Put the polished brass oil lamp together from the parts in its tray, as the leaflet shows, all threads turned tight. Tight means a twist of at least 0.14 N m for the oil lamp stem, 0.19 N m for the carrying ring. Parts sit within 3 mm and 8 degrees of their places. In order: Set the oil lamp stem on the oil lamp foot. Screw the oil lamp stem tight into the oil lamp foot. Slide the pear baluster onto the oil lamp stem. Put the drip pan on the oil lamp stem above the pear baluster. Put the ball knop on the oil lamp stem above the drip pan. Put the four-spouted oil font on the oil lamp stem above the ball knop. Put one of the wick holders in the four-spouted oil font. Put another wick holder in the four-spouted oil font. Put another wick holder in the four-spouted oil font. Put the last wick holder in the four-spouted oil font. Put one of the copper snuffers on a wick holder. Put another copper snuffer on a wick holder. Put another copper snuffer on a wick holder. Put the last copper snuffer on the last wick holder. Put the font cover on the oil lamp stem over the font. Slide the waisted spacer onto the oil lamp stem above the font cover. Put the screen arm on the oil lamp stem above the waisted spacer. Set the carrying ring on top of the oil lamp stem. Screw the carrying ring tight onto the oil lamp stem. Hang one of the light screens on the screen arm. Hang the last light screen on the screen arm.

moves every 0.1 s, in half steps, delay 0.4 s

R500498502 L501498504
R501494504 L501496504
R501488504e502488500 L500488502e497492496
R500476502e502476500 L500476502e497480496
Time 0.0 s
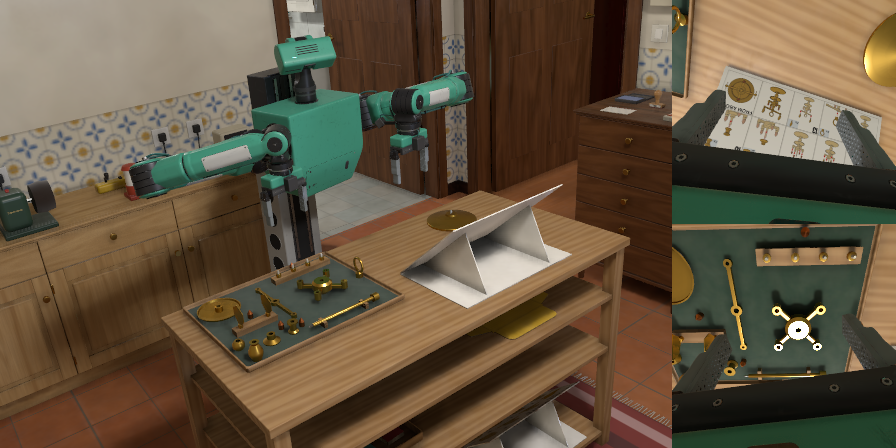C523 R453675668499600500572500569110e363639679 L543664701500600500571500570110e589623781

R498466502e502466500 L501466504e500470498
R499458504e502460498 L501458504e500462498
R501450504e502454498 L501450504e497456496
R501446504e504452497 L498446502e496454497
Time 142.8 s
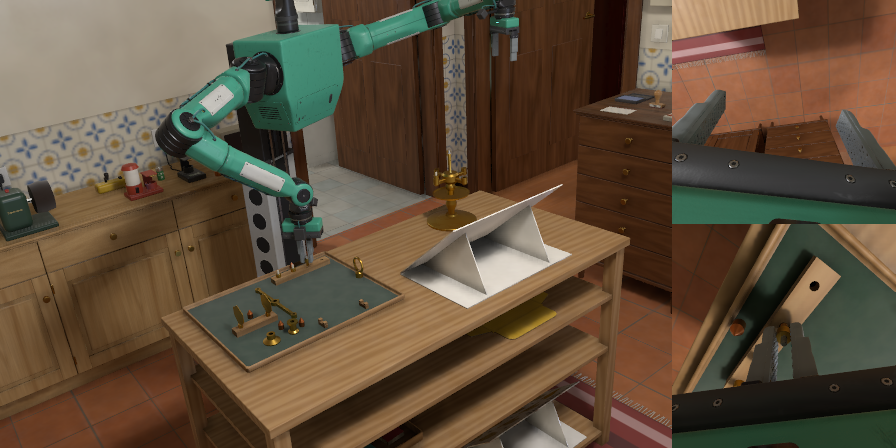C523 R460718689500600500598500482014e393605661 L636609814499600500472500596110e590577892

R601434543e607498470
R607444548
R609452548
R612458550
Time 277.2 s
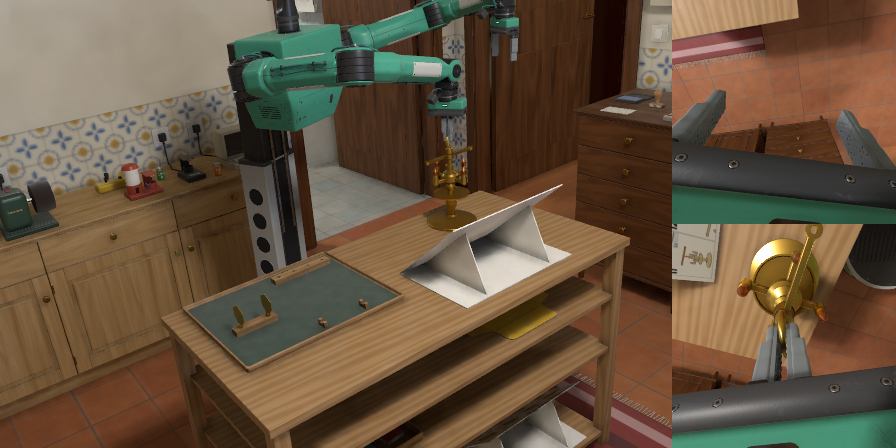C523 R577658754500600500411500546006e507582696 L636609815499600500472500596110e590577892

R496498501500498500535
hold
hold
R496500499500492500500
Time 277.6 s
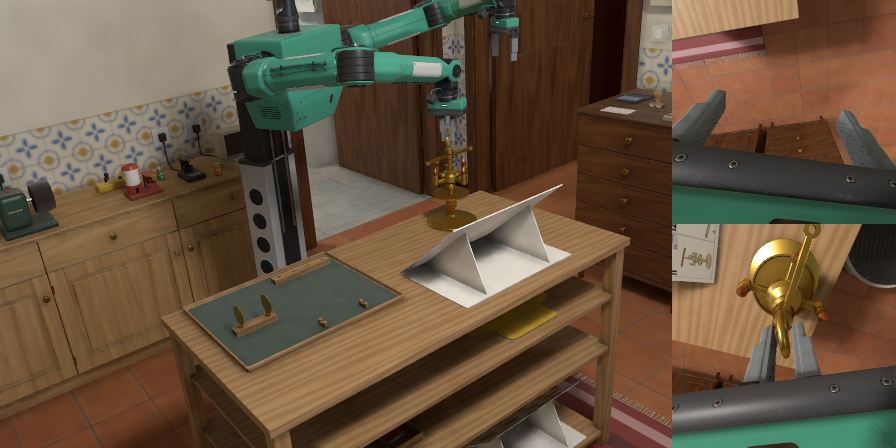C523 R577658754500600500412500547027e508582696 L636609815499600500472500596110e590577892

R496498499500456500500
R496498499500416500500e504506503
R498498500500394500500
R498498500500390500500
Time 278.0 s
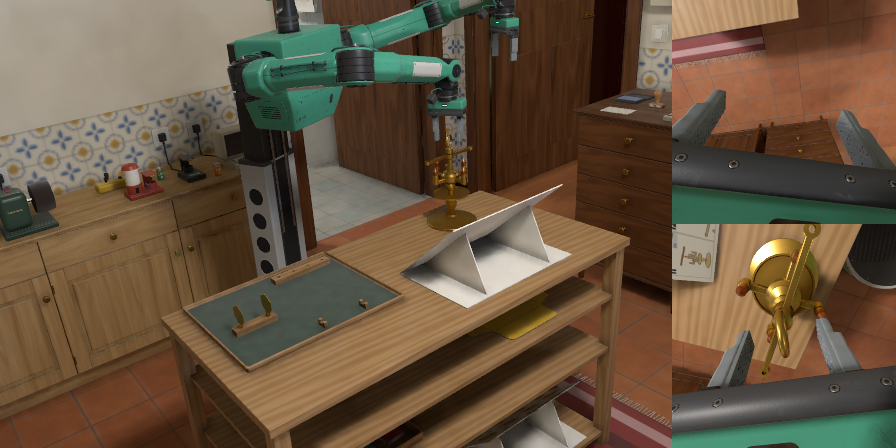C523 R577658755499600500411500546062e508582696 L636609815499600500472500596110e590577892

R498498500500390500500
R498498498500390500500
R496498499500392500500
R496498499500392500500
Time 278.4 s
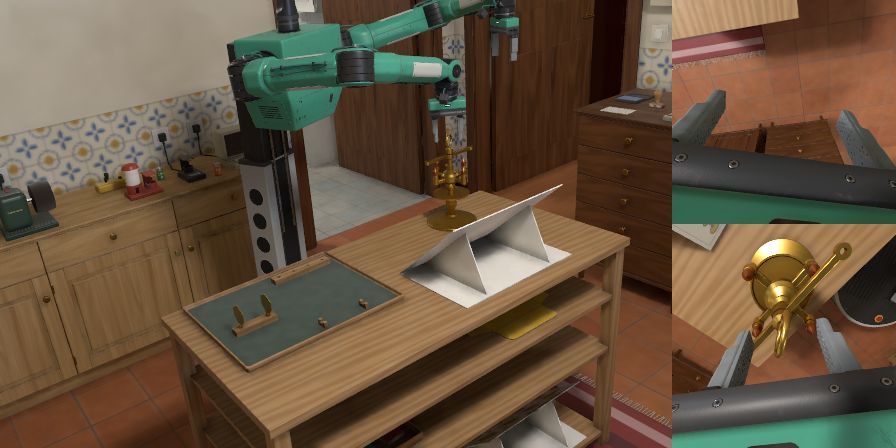C523 R577659755499600500400499496062e508583696 L636608815499600500472500596110e590577892

R496498501500390500500
R496498501500390500500
R498498500500390500500
R498498498500390500500
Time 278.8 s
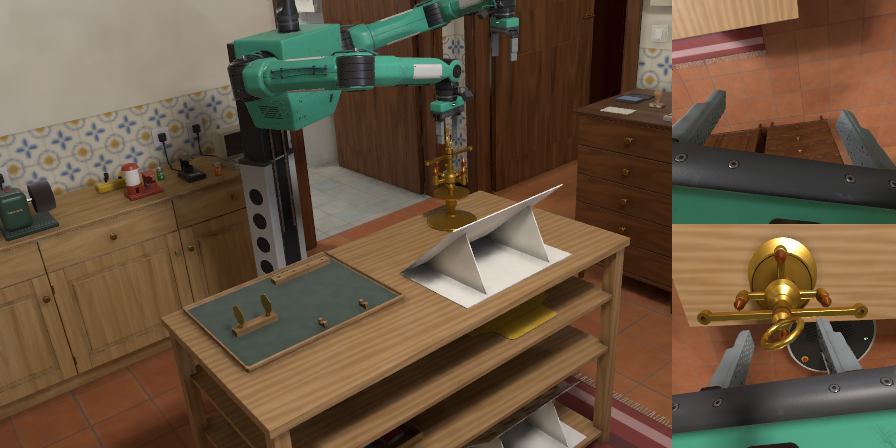C523 R577659755499600500434499425062e508585695 L636609815499600500472500596110e590577892

R496498499500390500500
R496498499500390500500
R496498501500390500500e505502505
R496498501500390502500
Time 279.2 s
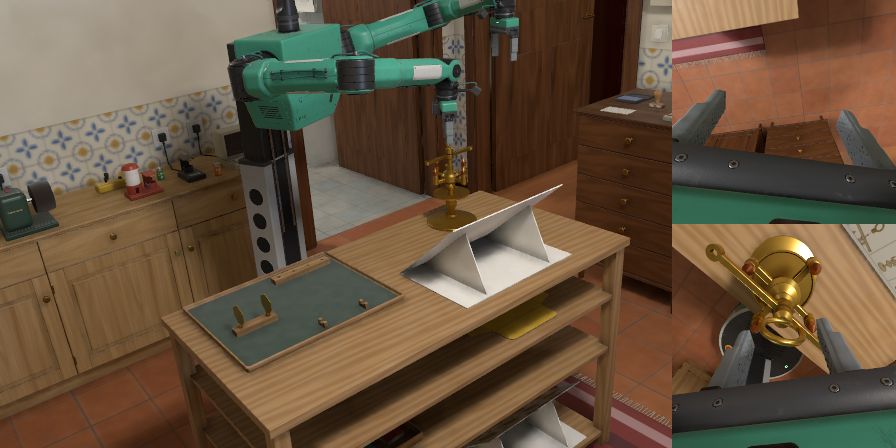C523 R577659755499600499508499400062e507587695 L636609815499600500472500596110e590577892

R498498500500392502500
R498500500500390500500
R496500501500390500500
R496498499500392500500
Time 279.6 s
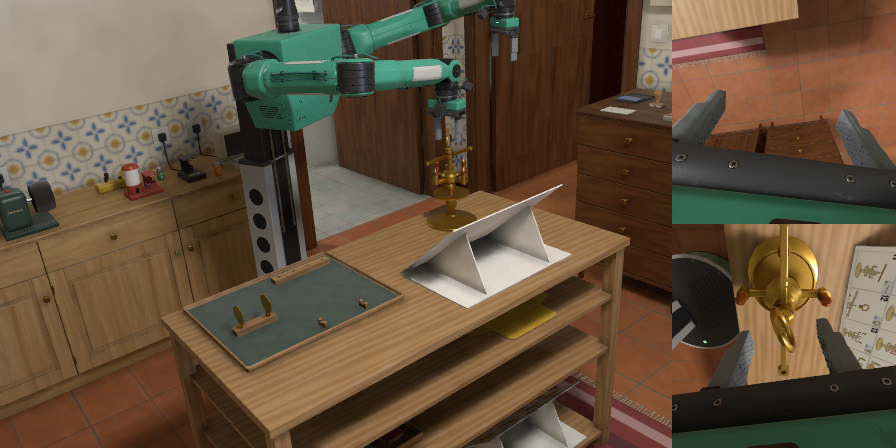C523 R577659754500600499578500437062e507588694 L636609815499600500472500596110e590577892

R498496498500392502500
R498498498500390502500
R496498501500390500500
R496498501500390500500
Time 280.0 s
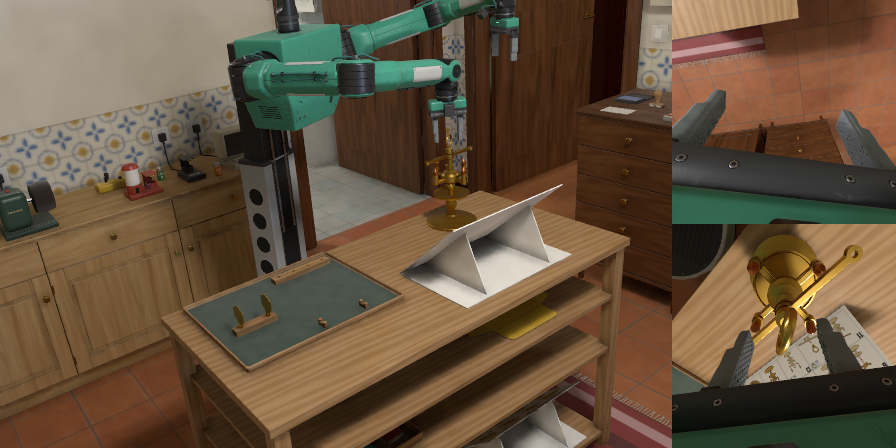C523 R577659755499600499599501513062e507589694 L636609815499600500472500596110e590577892

R496498501500392500500
R496498501500390502500
R498498498500390502500
R498498500500398500500e503498504
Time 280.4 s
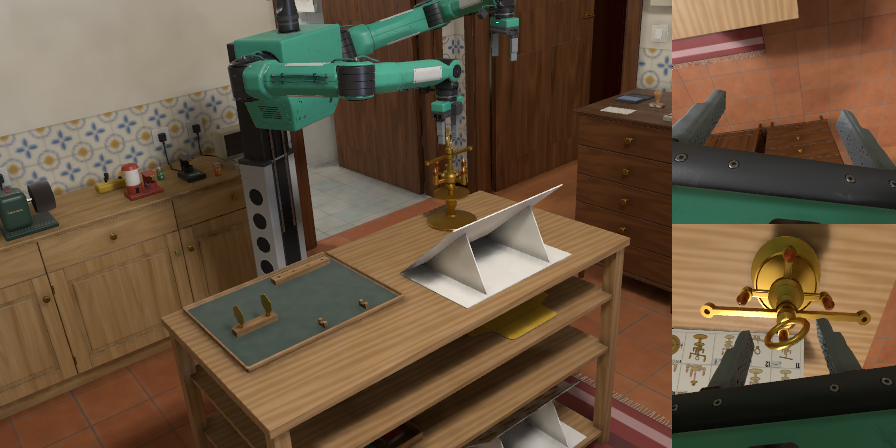C523 R577659755499600499559501581062e507590694 L636609815499600500472500596110e590577892

R496498501500436500500
R496498499500476500500
hold
hold
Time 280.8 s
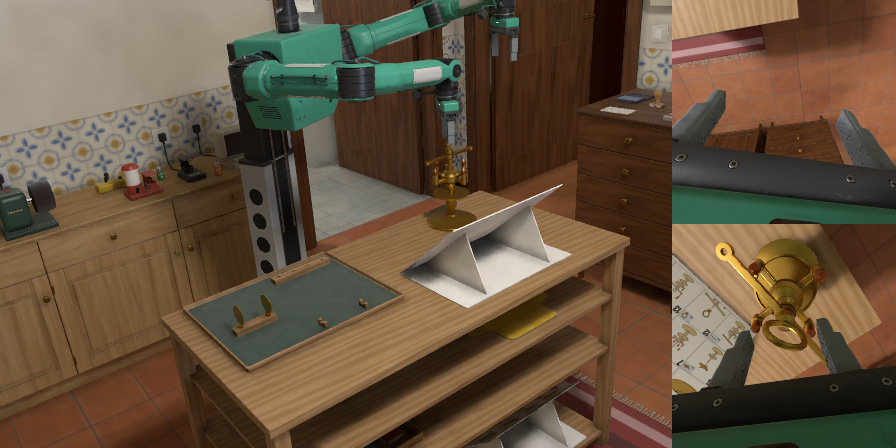C523 R577659755499600499483500598062e507591694 L636609815499600500472500596110e590577892

R498498500500500500460
R498498500500500500460
R496498501500500500460
R496498499500500500467
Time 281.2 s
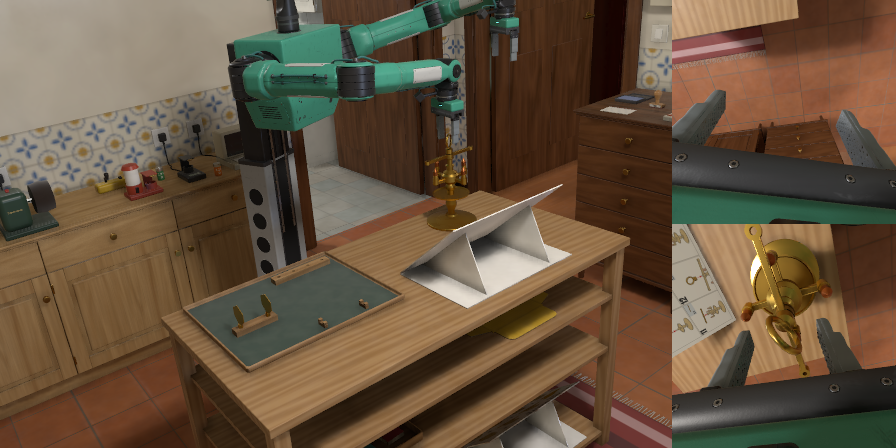C523 R577659754499600499455500589062e507591694 L636609815499600500472500596110e590577892

hold
hold
R496498499500504498500
R496500501500516498500
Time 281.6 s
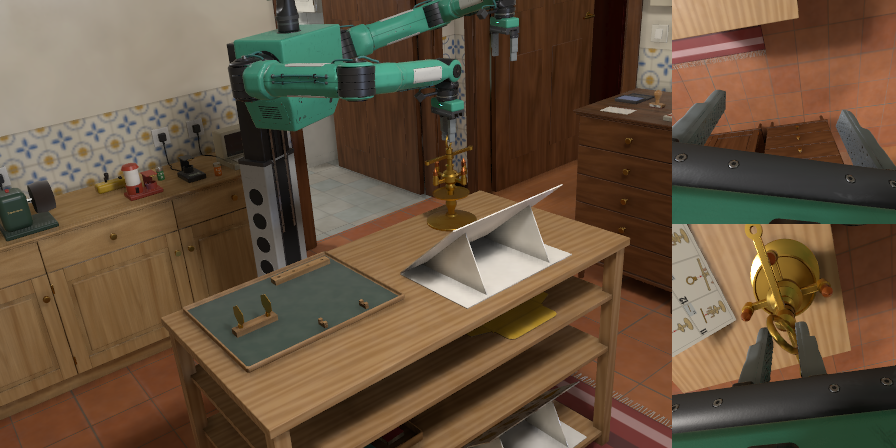C523 R577659754499600499455500589022e507591694 L636609815499600500472500596110e590577892

R496500501500534500500
R496500499500564500500
R496500499500592500500
R498500498500604498500
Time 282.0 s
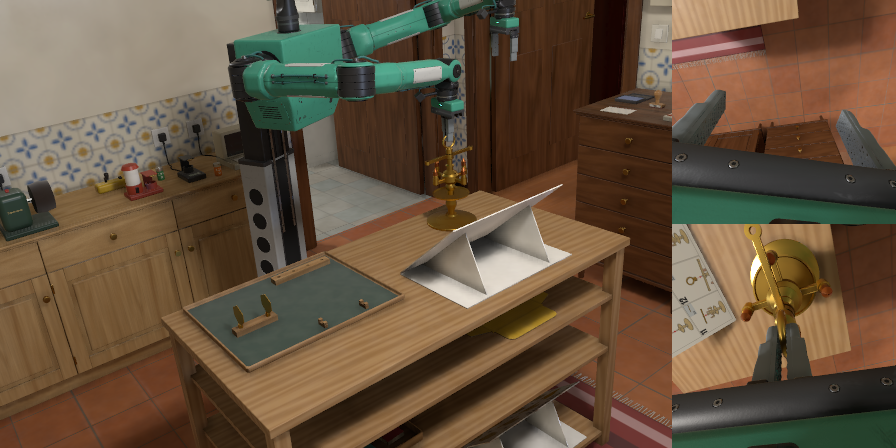C523 R577659755499600499456500590006e507591694 L636609815499600500472500596110e590577892

R498500498500606498500
R497500496500606498500
R497500496500608498500
R497500496500608498500
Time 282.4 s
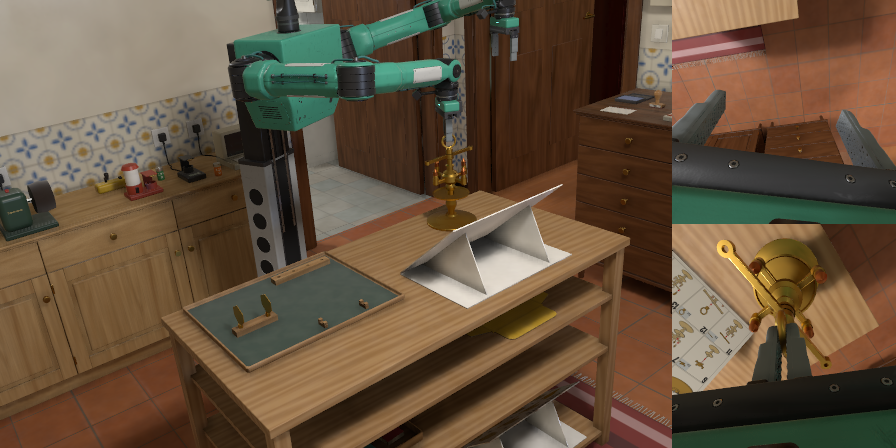C523 R577659755499600499499501600006e507591694 L636609815499600500472500596110e590577892

R495500495500608498500
R495500495498608498500
R495500495498606500500e500492502
R493500495498606500500
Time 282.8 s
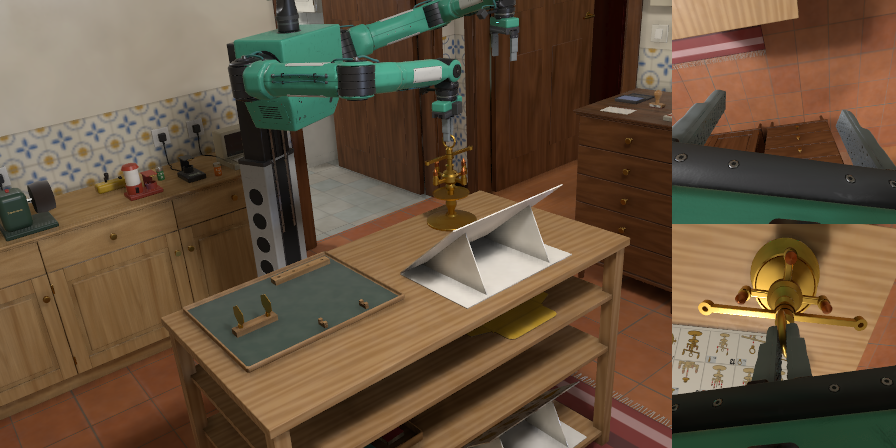C523 R577659755499600500570501572006e507590694 L636609815499600500472500596110e590577892

R493500495498608500500
R493500495498608500500
R493500495498608500500
R491500495498608500500
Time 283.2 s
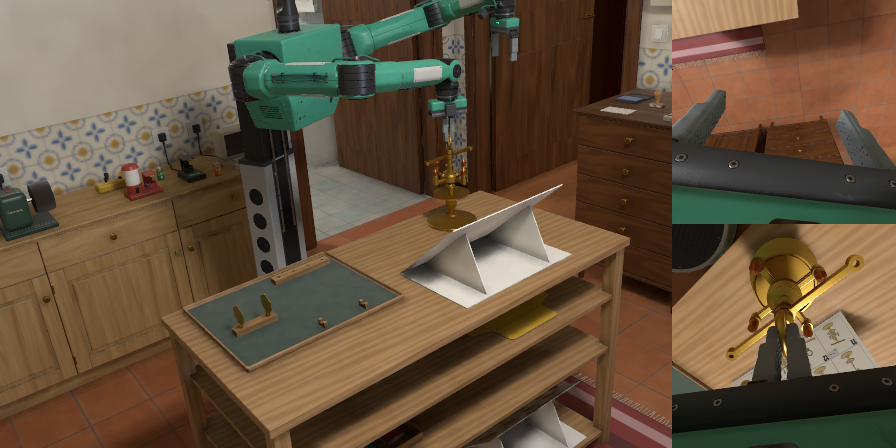C523 R578659755499600500600501501006e507589694 L636609815499600500472500596110e590577892

R491500495500606500500
R491500495500608500500e500492502
R492500497498608500500
R490500497498608500500
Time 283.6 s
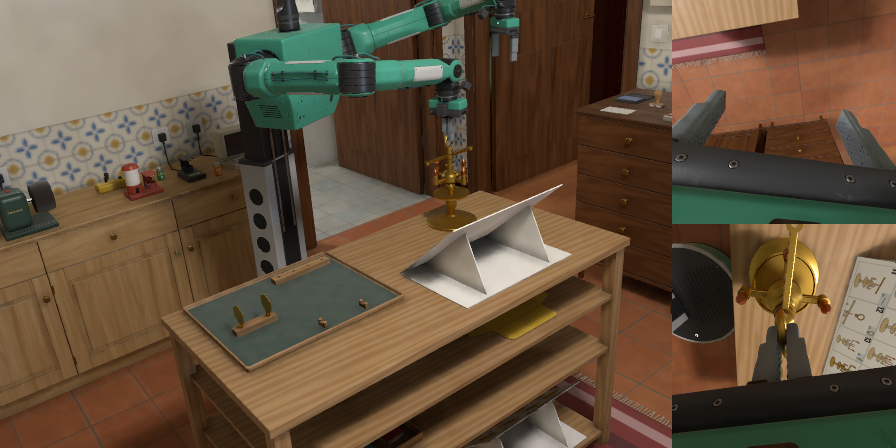C523 R578659755499600500571500430006e508588695 L636609815499600500472500596110e590576892

R490500497500608500500
R490500497500606500500
R492500499500606500500
R492498499498606500500
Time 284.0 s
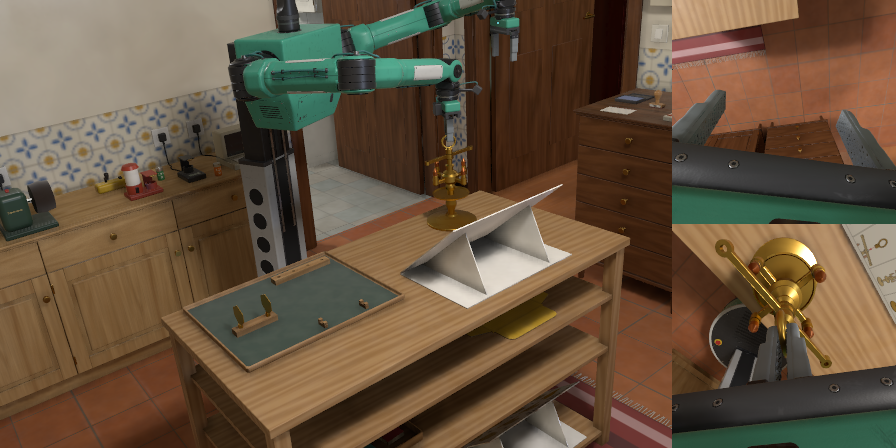C523 R578659755499600500501500400006e508587695 L636609815499600500472500596110e590577892

R490498499498606500500
R492498501500606500500
R492498501500608500500
R492498501500608500500
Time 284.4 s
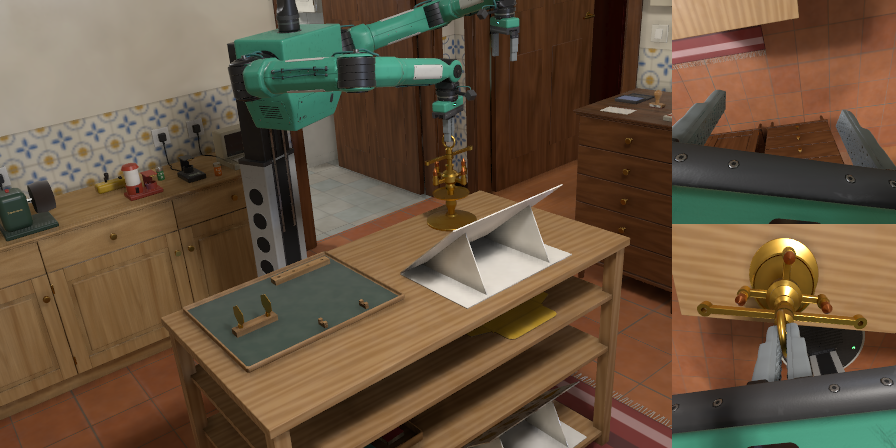C523 R578659754500600500429500429006e508585695 L636609815499600500472500596110e590577892

R494498501500600500500e505488509
R494498501500562500500
hold
hold
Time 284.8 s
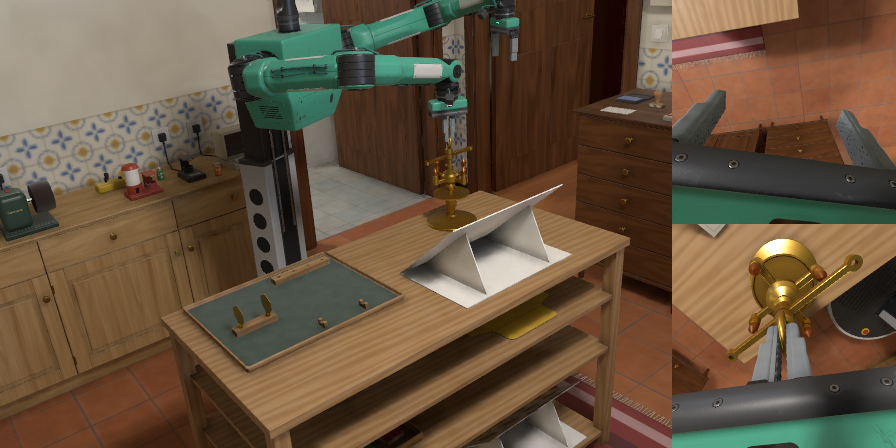C523 R578659754499600500400499500006e508584695 L636609815499600500472500596110e590577892

hold
R494498501500500500540
R494498501500500500540
R496498501500500500540
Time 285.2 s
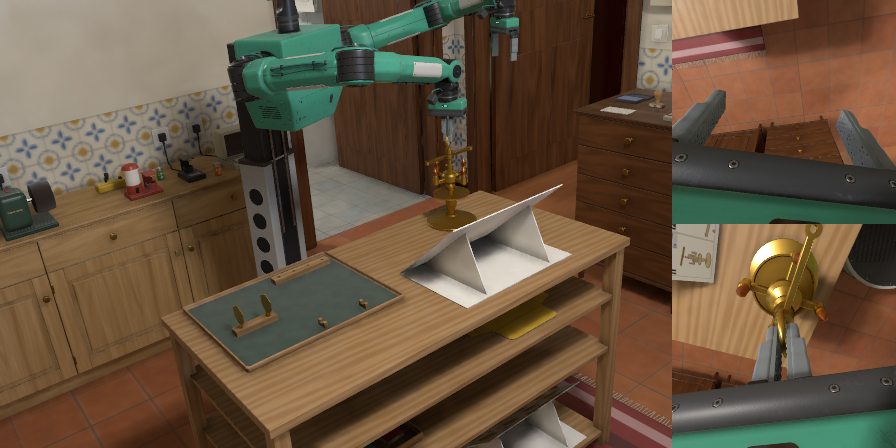C523 R577659754499600500411499546006e508582696 L636609815499600500472500596110e590577892

R498498498500500500528
hold
hold
R496498499500476500500
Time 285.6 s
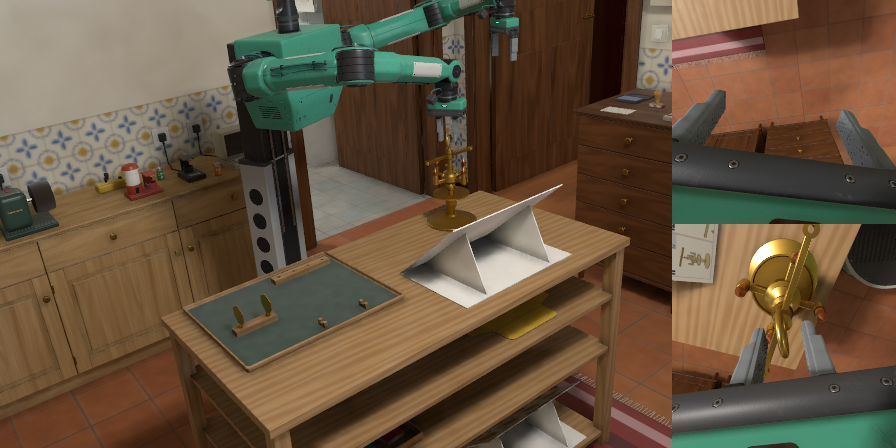C523 R577659755499600500411499546045e508582696 L636609815499600500472500596110e590577892

R496498501500432500500
R496498501500402500500
R498498500500392500500
R498498498500390500500
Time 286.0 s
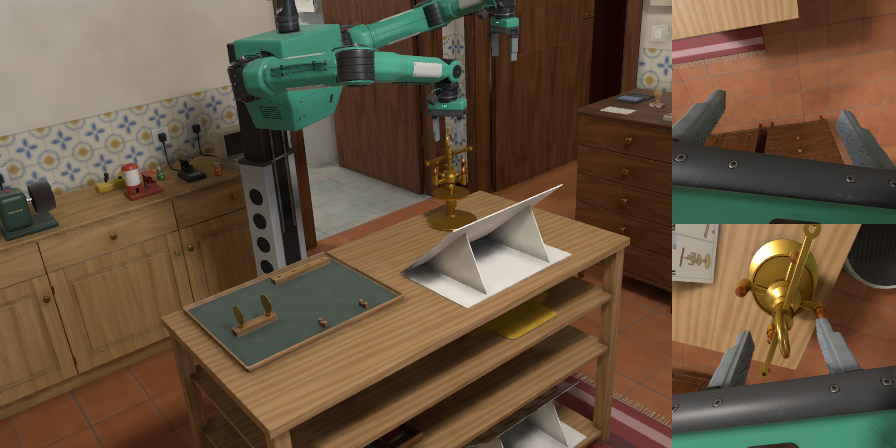C523 R577659755499600500411499545062e508582696 L636609815499600500472500596110e590577892

R498498498500390500500
R496498499500390500500
R496498501500390500500
R496498501500390500500
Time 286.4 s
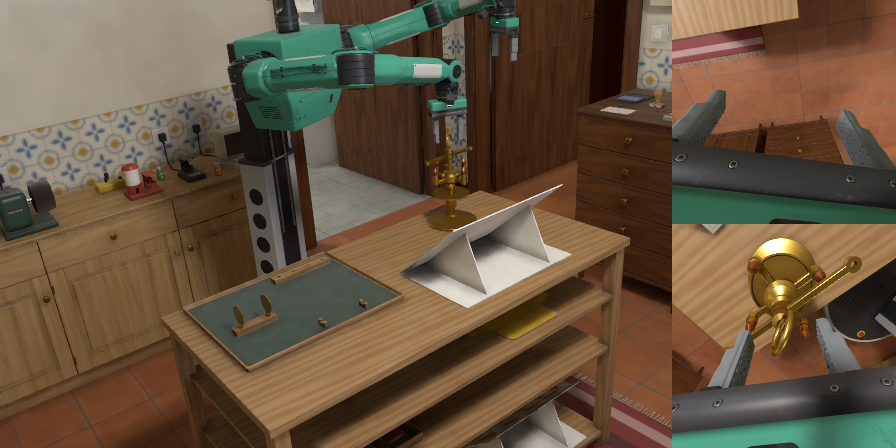C523 R577659755499600500403499476062e508584696 L636609815499600500472500596110e590577892

R498498500500392500500
R498498498500392500500
R496498499500390500500
R496498499500390500500e502506502
